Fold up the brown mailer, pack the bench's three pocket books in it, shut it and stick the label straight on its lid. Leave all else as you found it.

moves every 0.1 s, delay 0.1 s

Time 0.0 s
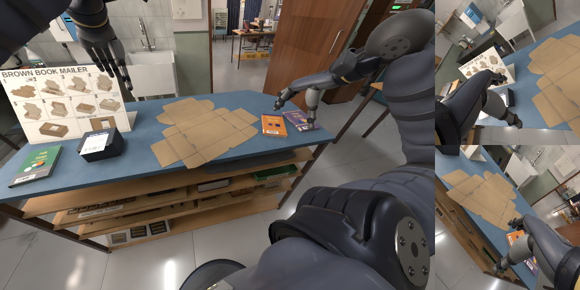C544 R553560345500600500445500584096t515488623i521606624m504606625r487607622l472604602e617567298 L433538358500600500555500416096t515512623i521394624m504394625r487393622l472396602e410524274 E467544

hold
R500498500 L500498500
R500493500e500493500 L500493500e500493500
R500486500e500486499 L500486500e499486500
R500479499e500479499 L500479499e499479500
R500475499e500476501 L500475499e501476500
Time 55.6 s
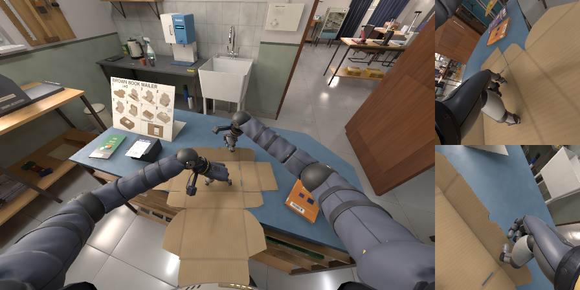C546 R513637378508597477468525591005t517529607i520556601m506544574r490540566l479539560e571594309 L499645334501599515400501501058t514504624i515406626m506456569r490459561l479460556e405606294 E500546

Ri499500505 Lt501492501i500505501m500500497l501499498
Rt500499500i498503506 Lt501494501i500503500r500499498l500499498
R500507498t499491500i497514507 Lt501495501i500502500
R502506501t498488501i496521506 Lt501496501i500501500m500500502r500500501l500501501
R503504503i497519503 Lm500500503r500500502l500501502
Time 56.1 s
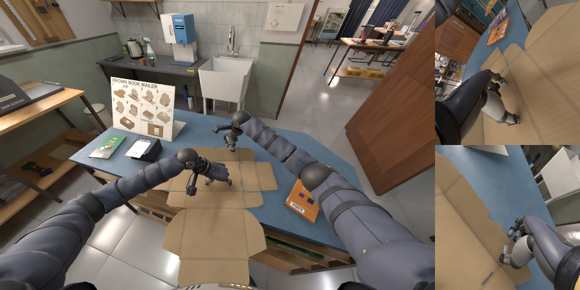C546 R513637378508597476468525591016t517524607i517568607m506544574r490540566l479539560e571594309 L499645334501599515400501500058t513504624i515406625m506456566r490458559l479459553e405606294 E500546

R503499507500500500500t499495500i498512500 Lt502497501m500500503r500501503l500501503
R503503508i500502499 Li501500501m500500503
R501514506i500497499 Lr500500502l501500502
R499520504 Lm500500502r500500502
R498520504i500498500 Lt501495501i500502500
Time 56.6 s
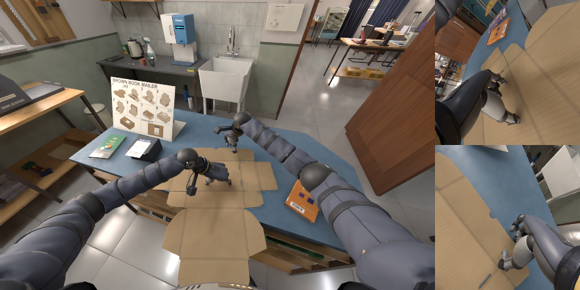C546 R514640380509597476468525591029t516517607i516579608m506544574r490540566l479539560e570594310 L499645334501599515400501500057t514503624i515406626m506457571r490459563l479460557e405606294 E500546

R499519503 Lt501490501i500507500m500500499r500500499l500500499
R500517503 Lt502486501i501511501m500500497r500500497l500500498
R500511502 Lt502488501i501509501
Lt502491501i501507501m500500497r500500497l501499498
R500503498 Lt501493501i500504501m500500497r500500497l500499498
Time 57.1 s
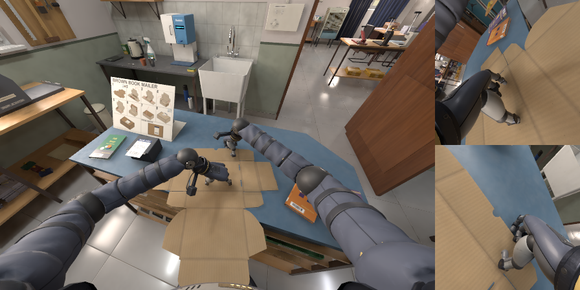C546 R514647381509597476468525591029t516517607i516578608m506544574r490540566l479539560e568597308 L499645334501599515400501500057t513503624i515405626m506456569r490459561l479460555e405606294 E500546

R501502494 Lt501494501i500503501m500499498r499499498
R501502491 Lt501495501i500502500r499499500
R500502490 Lt502496501m500500502r500500502l500501501
R500499492 Li501501500m500501503l501501502
R501493495499498500500 Lt502497501m500501503r500500502l501501502
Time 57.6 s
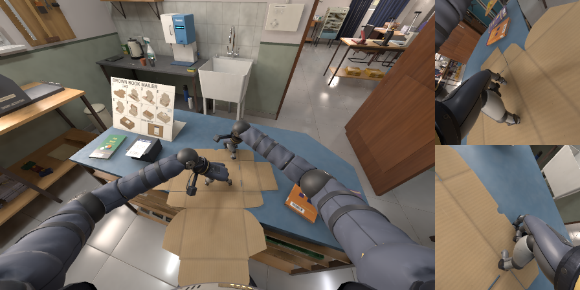C546 R514647376509597477468525591030t516517607i516580608m506544575r490540566l479539560e571598307 L499645334501599515400501500058t513504624i515406625m506456567r490459560l478460554e405606294 E500546

R501487494499494500500 Lm500500503r500500502l501500502
R502482491499490500500i501496498 Li500500501r500500502l500500502
R503479485497484499500i501495498 Lm500500502r500500502
R504479480496478498500i501493497 L497514501
R503484473495477497500i502491497e515491501 Lt501493501i500504500
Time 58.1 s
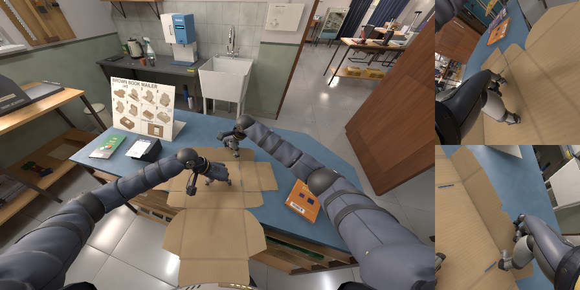C546 R515637371514596477452527584032t516517607i515584609m506543574r490540566l479539560e576596306 L499645334501599515400501501057t514503624i515406626m506457571r490459563l479460557e405606293 E500546

R502490466494480497500i502489497 Lt501487501i500510500m500500498r500500498l500500499
R501500464495484497500i502490498m499500501 Lt502481501i501516500m500500497r500500497l501500498
R501509468496487497500i501491498 Lt502483501i501514501m500500497
R501514474496491497500 Lt502487501i501510501m500500497r500500497l501499498
R501515482496494497500m501500500 Lt502491501i501506501m500500497l500499498
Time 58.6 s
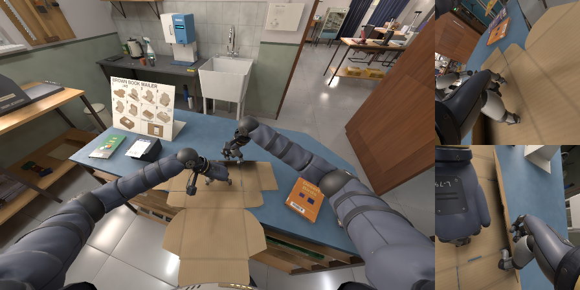C546 R517635354527593477432535564027t515517607i517575606m505543574r490540566l479539560e583595304 L499644334501599515400501500057t514503624i515407626m506457569r490459561l479460555e405606294 E500546

R500512491i500498501 Lt501493501i500504501m500500497r500499497l500500498
R500509494i500498502 Lt501494501i500502501m500499498l500500499
Ri500499503 Lt501495501i500501500m500499501r500499500
R500508495i500500504 Lt501496501m500500503r500500502l500500501
Lt501497501i500499500m500500504r500501503l500500502
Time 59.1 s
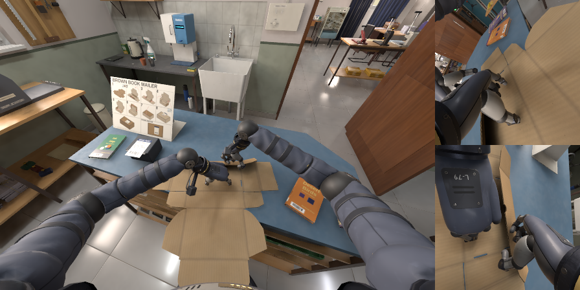C546 R517637352528593476431537562027t515517607i517575605m507543575r490540566l479539560e584596303 L499644334501599515400501500057t514503624i515407626m506456566r490458558l479460553e405606293 E500546

Ri499501505 Lr500501503l500501503
Lm500500503r500501503
Ri499502505 Ll501501502
Ri499503505 Lt502494501i501502500l501500501
Lt502492501i501505501m500500498r499499499l500499499
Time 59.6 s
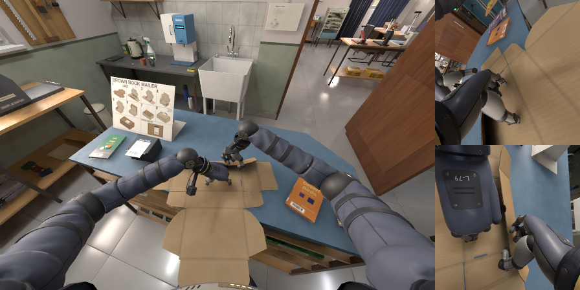C546 R517637352528593477430536562027t515517607i516575606m507543575r490540566l479539560e584596303 L499644334501599515400501500057t513503624i515407626m506456571r491460563l479461557e405606294 E500546

Ri499504505 Lm500500497r499500497l500499498
Ri499505504 Lt502493501i501503501m500500497r500500497l500500498
Ri499505504 Lm500500498r500499498l500500498
Ri499506504 Lt502491501i501505500m500500498l500499498
Li501506500m500500498r500499498
Ri499507505 Lm500499498r500499498l500499498
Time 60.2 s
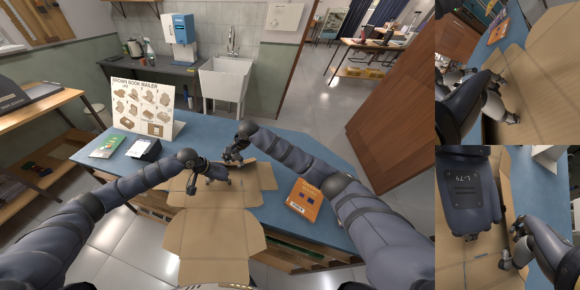C546 R517636352528593477430536562028t515517607i516576607m507543575r490540566l479539560e584596303 L499644334501599515400501500057t514503624i515407626m506456567r490459559l478460554e405606294 E500546

Lt502493501i501504501
Ri499507505 Lt501494501i500502501l501500500
Ri499508504 Lt501495501i500501501m500501502r500501502l501501502
Lt502496501m500501503r500501503l501501503
Lm500501503r500501503
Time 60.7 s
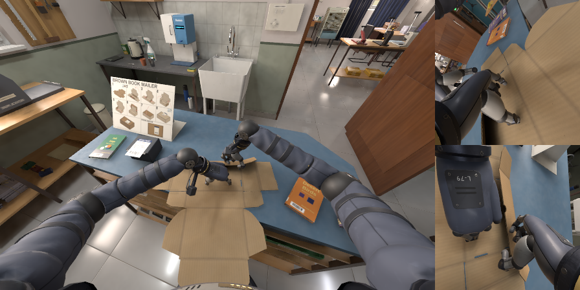C546 R517636352528593477430536562028t515517607i516576607m507543575r490540566l479539560e584596303 L499644334501599515400501500057t513503624i514407626m506455566r490458558l479459553e405606294 E500546

Ri499508504 Lt502494501i501502500m500500502
Ri499509504 Lt502490501i501506500m500500499r500500499
Lt502489501m500500497r500499498l500499498
Lt502491501i501505501r500500497
Lt502493501i501503501m500499498r500499498
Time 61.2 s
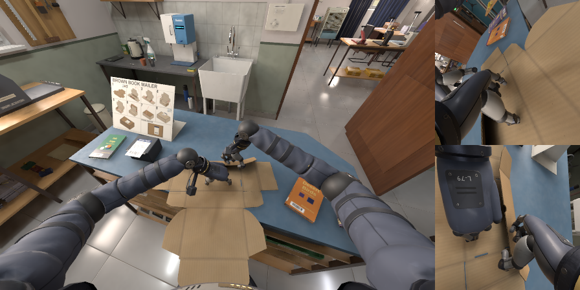C546 R517636352528593477430536562028t515517607i516577607m507543575r490540566l479539560e584596303 L499644334501599515400501500057t513503624i514407625m506456566r490458559l479459554e405606294 E500546

Ri499509505 Lt502495501i501502501m500499500
Ri499510505 Lt502496501i501501500m500500502r500500501l500501501
Li501500500m500501503r500501503l500501502
Lt502497501m500501503r500501503l501501503
Li501499500m500500503r500501503
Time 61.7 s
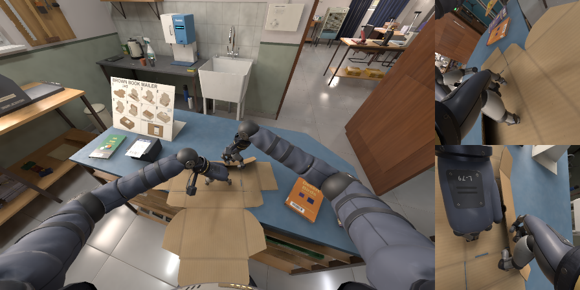C546 R517636351528593477430536562028t515517607i516577608m507543575r490540566l479539560e584596303 L499644334501599516400501500057t513503624i514407626m506456568r490459560l478460555e405606294 E500546

Ri499510504 Lm500500503l500500502
Lt502498500r500500502
Rt500499501i498512504 Lm500500502l500500501
R499499507498501499500t500493509i499523514
R499485518500504501500t500488515i499528516 Lr500500501l501501501
R499477527501506503500t498485514i502515511
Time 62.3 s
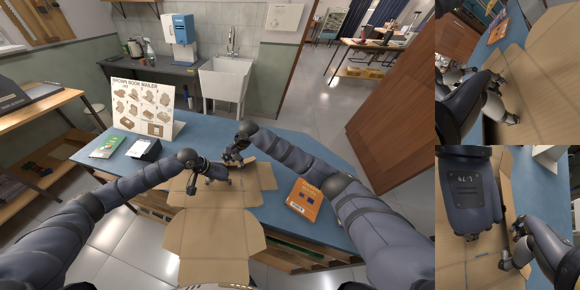C546 R517635352527593476430536562035t516514610i514586614m507543575r490540566l479539560e584596304 L499644335501599516400501500057t513503624i514406626m506456572r490459563l479460557e405606294 E500546

R500474531502505504500t500490508i504498505
R500477529504498507500t502495503i503492504 Li500499500m500500501
R500484524507490511500t501497501i500494502
R502490519508484515500i498496500 Lr500500501
R503493517509481517500i498499499
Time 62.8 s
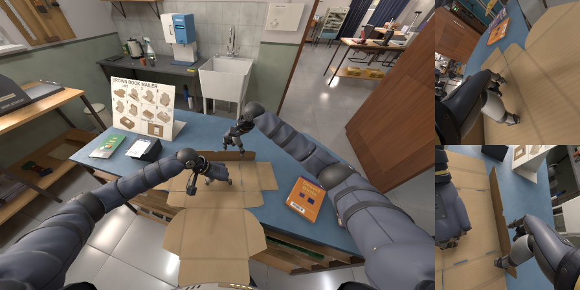C546 R516624365516597483426524563055t516499625i517597627m507543575r490540566l479539560e583591307 L499644334501599515400501500057t513503624i515406625m506456573r490459564l479461558e405606294 E500546

R503494518510481518500
R502494518510481518500
R503495518509481518500
R505496518509481517500
R517501517507485513500
